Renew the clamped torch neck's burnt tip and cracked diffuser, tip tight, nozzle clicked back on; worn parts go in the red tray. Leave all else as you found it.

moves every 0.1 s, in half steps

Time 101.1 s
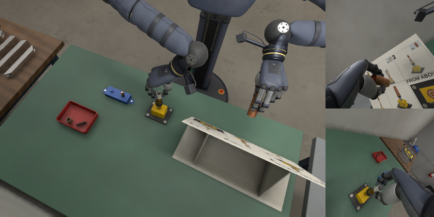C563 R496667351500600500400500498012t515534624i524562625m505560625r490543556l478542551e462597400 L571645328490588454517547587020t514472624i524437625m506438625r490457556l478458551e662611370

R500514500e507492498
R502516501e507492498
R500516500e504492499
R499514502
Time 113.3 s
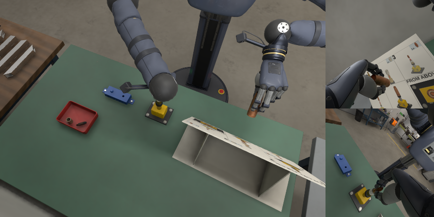C563 R496664351501600500496500600005t515535624i524555625m506556625r490543556l478542551e469606396 L571645328490588454517547586020t514472624i524437625m505438625r490457556l478458551e662611370

R500506500 Lm501507496
hold
R499502502
hold
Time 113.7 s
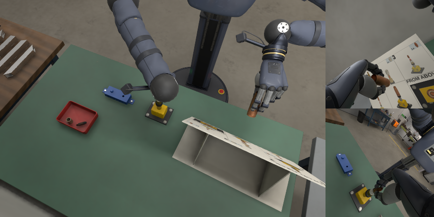C563 R496665351501600500495500600005t515534624i524555625m506555625r490543556l478542551e470605395 L571645328490588454517547586020t514472624i524437625m506438625r490457556l478458551e662611370

hold
R500502500500544500500t500511496m500495497
R500502500500588500500t500513496i499496499m500494497e462512517
R499500502500602500500t500514495i499495498m499493496 Le500502500
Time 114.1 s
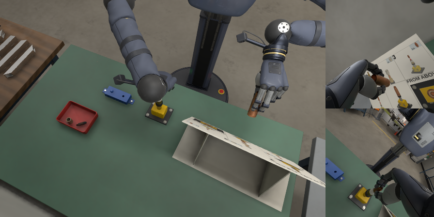C563 R496665350500600500537500593005t515535624i524555626m507555625r490543556l478542551e466607397 L571645328490588454517547586020t514472624i524437625m506438625r490457556l478458551e662611370

R499500502500602500500e429506541
R499500502500602500500m499492496
R502500501500602500500t503514496e420500561
R501500502499604498500t504513496 Lt503483495
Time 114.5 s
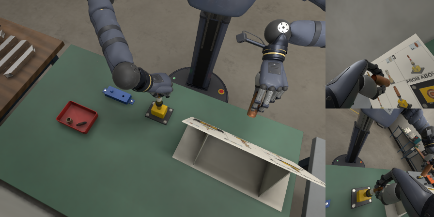C563 R496665350499600500592501540002t513536624i524553625m506554624r490543556l478542551e450608408 L571645328490588454517547586020t514472624i524437625m506438625r490457556l478458551e662611370

R499500502499604498500e425488573 Le498500499
R499500502498602499500
R501500502500600500500
R502500501500590500500e466462551
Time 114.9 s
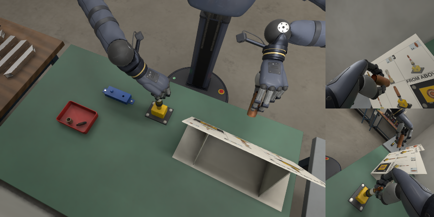C563 R496665351500600501594501465002t513537624i524554625m506554624r490543556l478542551e436604423 L571645328490588454517547587020t514472624i524437625m506438625r490457556l478458551e662611370

R502500501498578499500e482438537
R502500501498572499500
R502500501500564500500
R502500501500556500500
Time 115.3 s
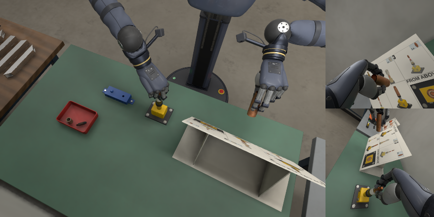C563 R496665351500600500564500423002t513537624i524554625m506554624r490543556l478542551e434591428 L571645328490588454517547586020t514472624i524437625m506438625r490457556l478458551e662611370

R502500501500554500500e515452498
R501500502502556501500e505488497
R501500502502562501500e492528498
R502500501500566500500t505512496i499494498e494542490
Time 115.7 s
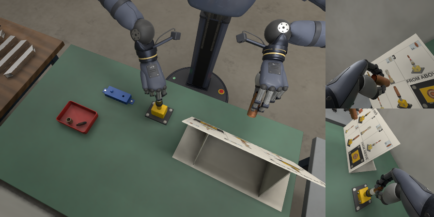C563 R496665351500600501525500403002t513537624i524554625m506555624r490543556l478542551e435588428 L571645328490588454517547587020t514472624i524437625m506438625r490457556l478458551e662611370

R500500500499572502500
R500500500499588502500
R502500499499600502500e545500439
R501500498499604502500
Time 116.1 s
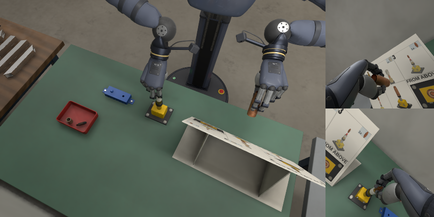C563 R496665351500600500459500409001t514537624i525554625m506553624r490543556l478542551e441591420 L571645329490588454517547586020t514472624i524437625m506438625r490457556l478458551e662611370

R501500498502604501500e566504429
R501500498502604501500
R501500498501604502500e570518438
R498500499501604502500e568514448
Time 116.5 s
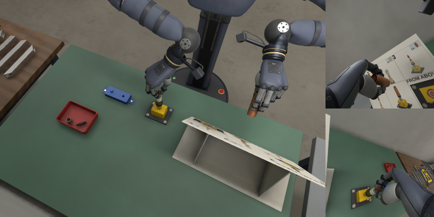C563 R496665351500600499407500464001t515537624i525554625m506553624r490543556l478542551e455594406 L571645329490588454517547586020t514472624i524437625m506438625r490457556l478458551e662611370

R498500499502604501500e568502456
R498500499502604501500e564500463
R498500501502604501500t503513496i497493498m500495498e560496468
R498500501502604501500e559486474
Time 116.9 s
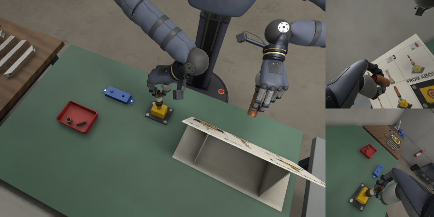C563 R496665351500600499409500541002t514536624i524554625m506553624r490543556l478542551e468593398 L571645328490588454517547586020t514472624i524437625m506438625r490457556l478458551e662611370

R498500501502588501500
R499500502502548499500
R498500501502514499500e507500498 Lt503482495i498510497
hold
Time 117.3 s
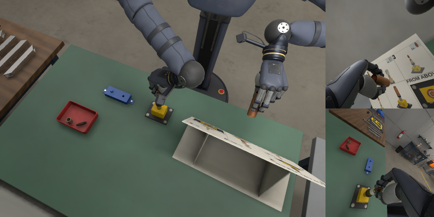C563 R496665350500600500425500567002t514536624i524554626m506552624r490543556l478542551e473593395 L571645328490588454517547587020t515472624i524437625m506438625r490457556l478458551e662611370

R499500502
Rt502508497i499496498m500498499
Rt500501500i500499500m500499500
Rt500499500i500501500m500501500
Rt500498500i500503500m500503500
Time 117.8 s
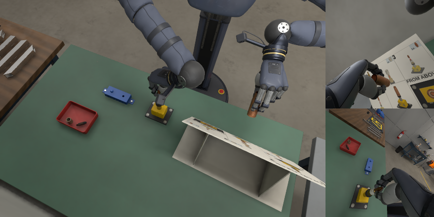C563 R496665351500600500425500567004t514535624i524555626m505553624r490543556l478542551e474593395 L571645328490588454517547586020t515472624i524437625m506438625r490457556l478458551e662611370

Rt500497500i500504500m500504500
Rt500495500i499508500m500508501r500499501l500499501
Rt501495500i499508500m500509501r500499502l501497503
Rt501499500i500505499m501506500r500498506l500499504
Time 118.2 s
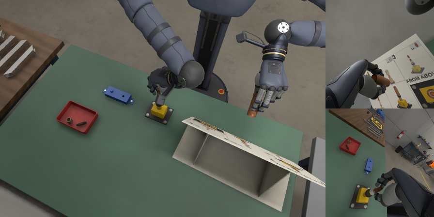C563 R496665351500600500425500567017t514530624i523563626m505561625r490542557l478540552e473593395 L571645328490588454517547586020t515472624i524437625m506438625r490457556l478458551e662611370

Ri500501500m501502500r500499504l501499503
Rt500501500l501500505
R500500500500484500500i500499500r500498503
R500500500500444500500r500498503l500500504
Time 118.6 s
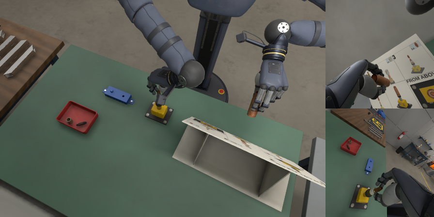C563 R496665350500600500422500563018t515530624i523564626m506563625r490540562l479539557e473593395 L571645328490588454517547586020t515472624i524437625m506438625r490457556l478458551e662611370

R499500502500412500500r500499503l500500502
R499498502500400500500e467462524
R499498502500398500500r500501502
R499500502500398500500e453466535
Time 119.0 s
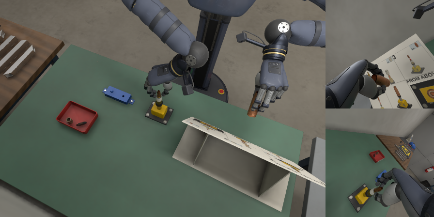C563 R496665350500600500400500496017t515530624i523563625m506563625r490539565l478539559e466586400 L571645328490588454517547586020t515472624i524437625m506438625r490457556l478458551e662611370

R499500502500398500500
R500498500500398500500e437478550
R500498500501400498500
R499500502501400498500e430492562 Lm499507498
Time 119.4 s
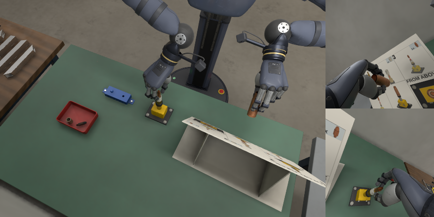C563 R496665350499600501432500426017t515530624i523563625m506563625r490540566l479539559e453581410 L571645328490588454517547587020t515472624i524437625m506438625r490457556l478458551e662611370

R498500501499398498500
R498500501499398498500e439502565
R498500499498406499500
R498500499500424500500e476490535
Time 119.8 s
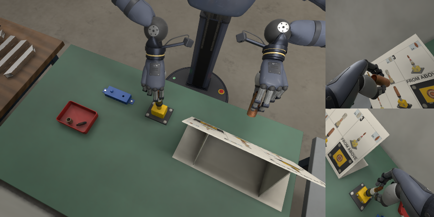C563 R496665351499600500502500400017t515530624i523563625m506563625r490540566l479539559e441581423 L571645328490588454517547586020t515472624i524437625m506438625r490457556l478458551e662611370

R498500499501440498500e497476518
R499498498501446498500
R499498498500448500500e496500507
R499498498498452499500e479536509
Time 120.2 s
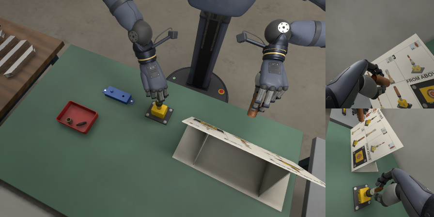C563 R496665351499600500544501410017t515530624i523563625m506563625r490540566l479539559e441578426 L571645328490588454517547587020t515472624i524437625m506438625r490457556l478458551e662611370

R498500499499452498500
R496500501500452500500
R498500499500448500500
R502500501500436500500
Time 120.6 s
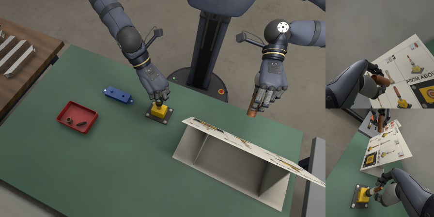C563 R496665351500600500574500432017t515530624i523563625m506563625r490540566l479539559e435591428 L571645329490588454517547586020t515472624i524437625m506438625r490457556l478458551e662611370

R502502501500426500500e501564480
R500502500500416500500
R500500500500406500500e535542447
R500500500500398500500
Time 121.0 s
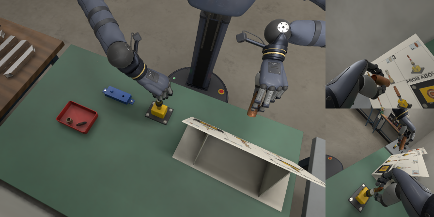C563 R496665351500600500599500489017t515530624i523563625m506563625r490540566l479539559e438603420 L571645328490588454517547586020t515472624i524437625m505438625r490457556l478458551e662611370

R501500498500396500500e567518427
R502502501500396500500 Lt501482494
R502498501499398502500e581504430
R500500500499398504500
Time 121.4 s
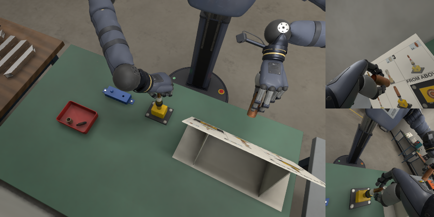C563 R496665351502600500578499562017t515530624i523563625m506563625r490540566l479539559e453606405 L571645328490588454517547587019t514472624i524437625m505438625r490457556l478458551e662611370

R498500499499396504500e579494451
R500500500499396502500
R498498499499398504500e560482470
R498500499499424504500
